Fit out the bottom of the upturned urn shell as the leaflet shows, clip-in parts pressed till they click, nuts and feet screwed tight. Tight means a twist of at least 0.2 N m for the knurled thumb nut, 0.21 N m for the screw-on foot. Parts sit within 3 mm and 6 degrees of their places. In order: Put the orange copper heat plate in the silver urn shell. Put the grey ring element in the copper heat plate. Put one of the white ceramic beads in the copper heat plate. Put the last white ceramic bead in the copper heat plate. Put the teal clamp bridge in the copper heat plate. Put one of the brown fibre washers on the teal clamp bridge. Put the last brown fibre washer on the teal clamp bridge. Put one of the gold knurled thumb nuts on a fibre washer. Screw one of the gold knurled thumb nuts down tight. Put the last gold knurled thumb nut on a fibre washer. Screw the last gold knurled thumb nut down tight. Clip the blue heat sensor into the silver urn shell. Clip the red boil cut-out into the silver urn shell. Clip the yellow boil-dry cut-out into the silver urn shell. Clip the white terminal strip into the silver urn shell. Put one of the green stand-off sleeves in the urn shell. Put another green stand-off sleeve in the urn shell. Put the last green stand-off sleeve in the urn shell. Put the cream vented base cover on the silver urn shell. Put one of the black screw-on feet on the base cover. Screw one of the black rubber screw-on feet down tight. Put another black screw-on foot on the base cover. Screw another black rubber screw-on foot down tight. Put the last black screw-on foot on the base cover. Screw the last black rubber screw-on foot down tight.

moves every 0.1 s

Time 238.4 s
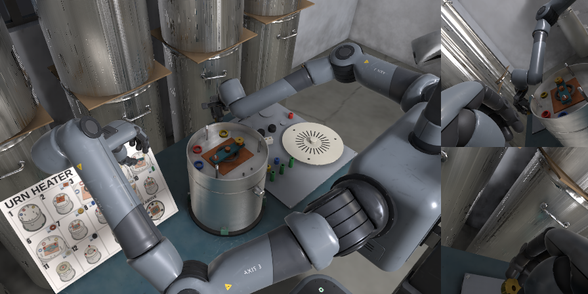C545 R499721506500600500471500596018t517531624i525565624m506565625r486542556e593646478 L452660400519594529450535420020t517471623i525435625m506435624r486434621e488666321

R502449478499493500500
R502450479499493500500
R502450479500492499500e512471505
R503450479500492499500e511471503
R502449478499492499500e510472501
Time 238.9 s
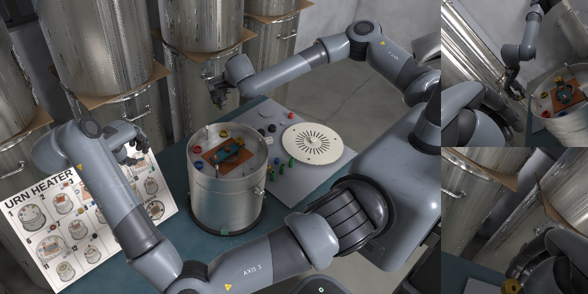C545 R500694494499600501458499591018t517531624i525565624m506565625r486543556e601630483 L452660400519594529450535420020t517471623i525435625m506435624r486434621e488667321

R502450475499492499500e510475500
R502453472499492500500e506477498
R501459467500491500500
R500464460500491499500
R499474454499491499500
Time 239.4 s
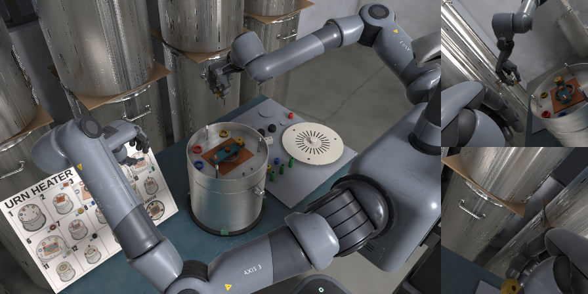C545 R501671476500600500444500583018t517531624i525565624m506565625r486543556e604618481 L452660400518594529450535420020t517471623i525435625m506435624r486434621e488667321

R498484449499491499500
R498493447500492500500e488491491
R498498446500492500500e485492489
R498501447500492499500e483496489
R497501447500492500500m500492496e481497487
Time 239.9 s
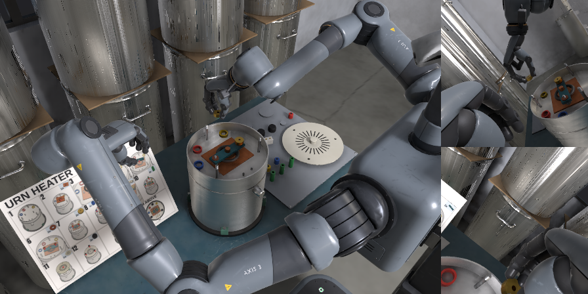C545 R499668447500600500431500573018t517531624i525565624m506565625r486543556e597614476 L452660400518594529450535420020t517471623i525435625m506435624r486434621e488666321

R497502446500493500500e480497485
R498505448499492500500e480498484
R498517462499492500500e484506490
R499530478500493500500e488514496
R500530490e493514500
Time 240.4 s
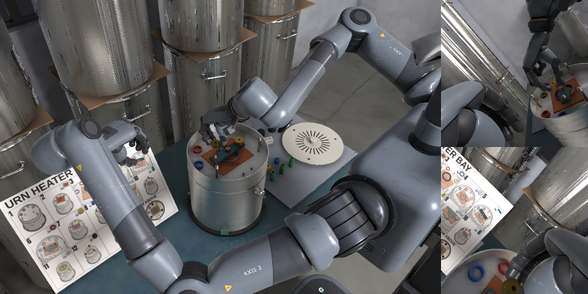C545 R498678426500600500422500563018t517530624i525565624m506564624r486543556e588616470 L452660400518594529450535420020t517471623i525435625m506435624r486434621e488666321

R501522498e497510501
R501511500e499505501
hold
hold
hold
R500500501
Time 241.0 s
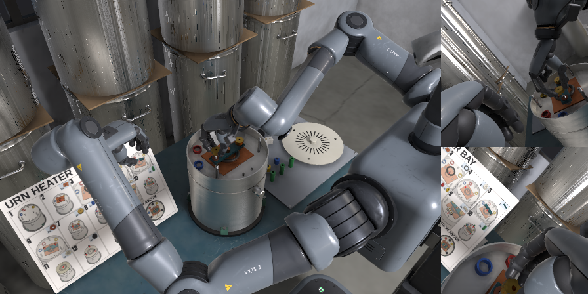C545 R498682425500600500422500563018t517530624i525565624m506564624r486543556e587619470 L452660400518594529450535420020t517471623i525435625m506435624r486434621e488666321

R500502500
R500504499
R500505499
R500505500
R500506500
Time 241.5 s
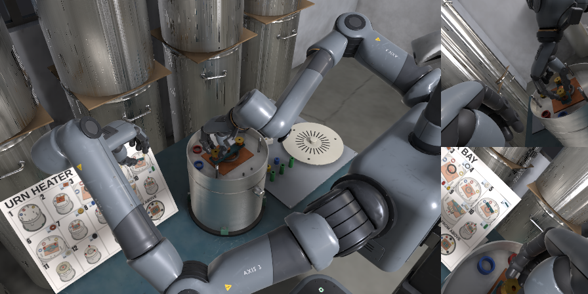C545 R498684425500600500422500563018t517530624i525565624m506564624r486543556e586620470 L452660400518594529450535420020t517471623i525435625m506435624r486434621e488666321

R500506500
R500505500
R500503501
hold
hold
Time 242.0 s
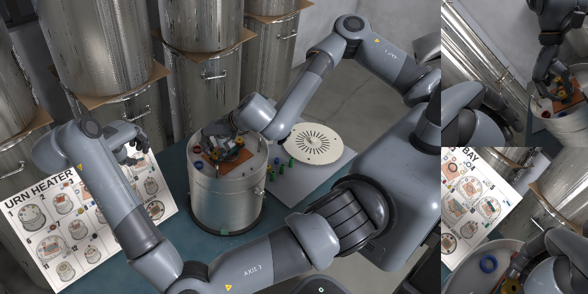C545 R498686425500600500422500563018t517530624i525565624m506564624r486543556e586621470 L452660400518594529450535420020t517471623i525435625m506435624r486434621e488666321

R500501500500506500500
R500500500500514500500
R500500500500523500500e485498484
R499500500500529500500
R499500499500530500500
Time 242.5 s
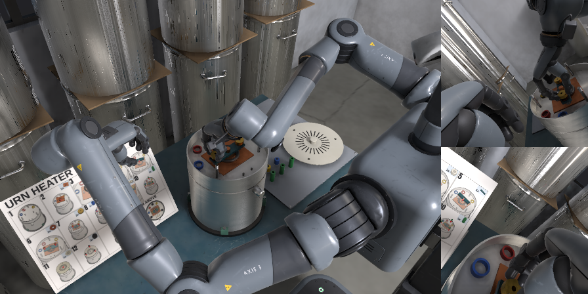C545 R498686425500600500451500587018t517530624i525564624m506564624r486543556e580621464 L452660400518594529450535420020t517471623i525435625m506435624r486434621e488667321

R500500499500527500500t500508498i500498500m500495499
R500500500500510499500t500503500i500499500m500498500
R500500500500490499500t500499500i500501500m500500499
R501500500500469500500t501499500i500501500m500501500e518494520
R502501501500453500500t501498500i500502500m500502500
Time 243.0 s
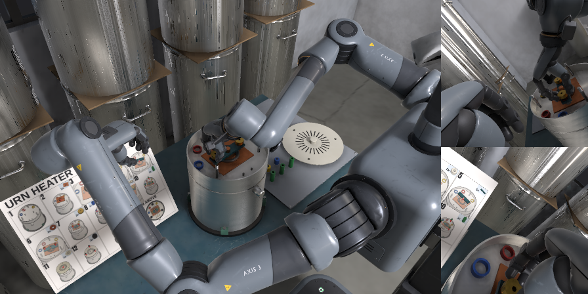C545 R498686425501600500438500579021t517528624i525566624m506566624r486543556e580621464 L452660400518594529450535420020t517471623i525435625m506435624r486434621e488667321

R502501501499447500500t500498500i500502500m500502500e535499534
R501500501499448500500t500496500i500504500m500504500
R500499501500460501500i500502500
R498499501499472501500t500497499m500502500r500499505
R498500500499468500500r500497506e515500510
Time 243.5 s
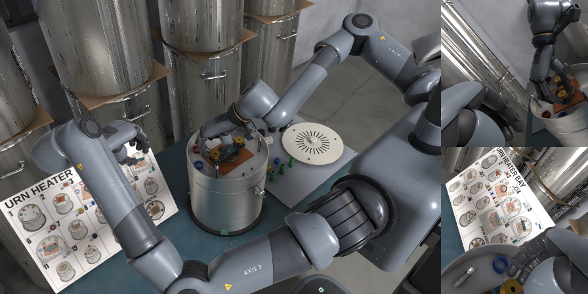C545 R498686425501600500401501513029t517524624i526569624m506570624r487542559e594623477 L452660400518594529450535420020t517471623i525435625m506435624r486434621e488667321

R499500500499459500500t500499500i500501501r500498507
R500499501499457500500i500501500r500499505e510495505
R500499501499460501500r500500504
R500498500499461501500m500500501r500500503
R500500499499461500500e492535502
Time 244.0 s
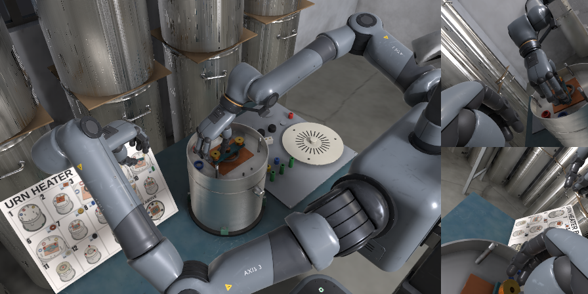C545 R498685426500600500421500439030t517523624i526570624m506570624r487540566e597624479 L452660400518594529450535420020t517471623i525435625m506435624r486434621e488666321

R500500499500460499500
R501500500500456499500
R500499499500453500500t500504500i500498501m500496500
R500499499500452500500t500510500i499492501m500491500
R500499499500457499500t500511500i499489500m500489500
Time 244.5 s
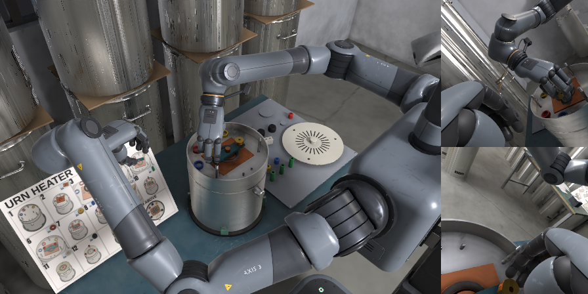C545 R498686426499600500493500400021t517527624i525566625m506564625r487540566e584639472 L452660400518594529450535420020t517471623i525435625m506435624r486434621e488667321

R501499499500474499500t500503499i500499499m500499499
Rt500506497i500501498m500501498r500500498
Rt501510496i500500498m500501498r500500497
hold
R500499498501505500500t501511498i500497500m500498500r500500497
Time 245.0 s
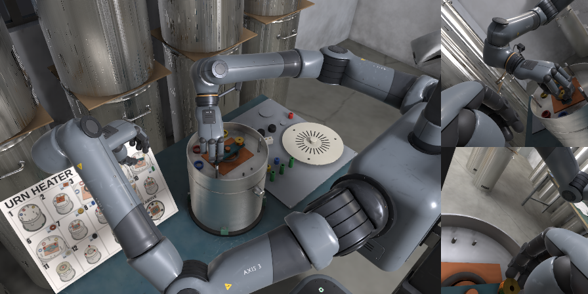C545 R498686426500600499507499400019t517529623i525565624m506562623r487540564e579640466 L452660401518594529450535420020t517471623i525435625m506435624r486434621e488667321

R500499498501525500500t501510498i500496500r500500497e519495520
R500500498501545499500
R502500498501552499500r500500497
R502500498500552500500i500497499e533469522
R501500498500548501500m500498499r500501497
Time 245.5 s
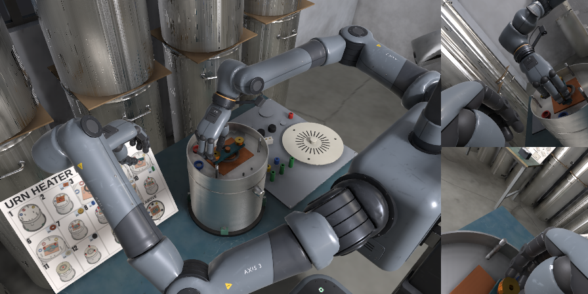C545 R498686426501600501431501428017t515530623i525565624m506562624r487540559e594632478 L452660401518594529450535420020t517471623i525435625m506435624r486434621e488667321

R500500498500543501500t503509498
R500499497499540501500t503510498i500495499m500497499r500501498e508470498
R500499498499539501500r500501499
R500499498500538500500t504511497r500501499
R499500498501541500500r500501499e489493491
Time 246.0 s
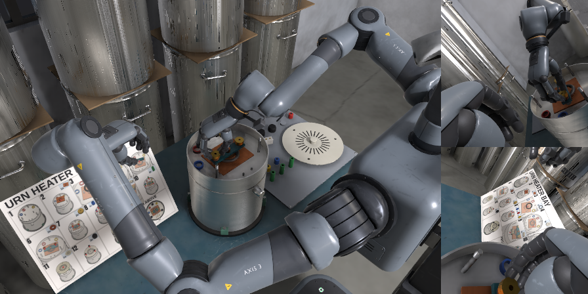C545 R498686426501600500400501494017t516529623i525564624m506561623r487542557e598620478 L452660401518594529450535420020t517471623i525435625m506435624r486434621e488667321

R499500498501548501500
R499499498501553501500e473494478
R498499498501555501500
R497499498501555501500e465496466
R497499499501555501500
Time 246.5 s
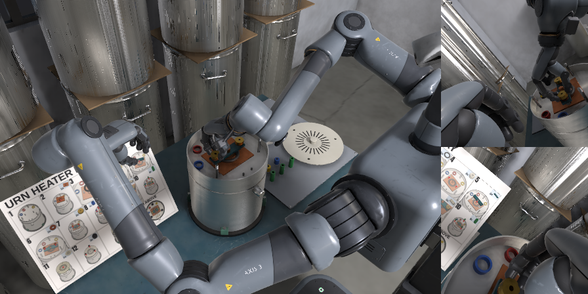C545 R498686426501600499441501581017t516529623i525564624m506561623r486543556e584617467 L453660400518594529450535420020t517471623i525435625m506435624r486434621e488667321

R498498499502545501500t503507499i500498500m500499500
R497499499502517500500t501501500i500499500m500499500
R497499499501488500500t500499500i500501500m500501500e505496505
R498499500500466501500t501498500i500502500
R499500500500453501500t501498500i500503500m500502500e529495530
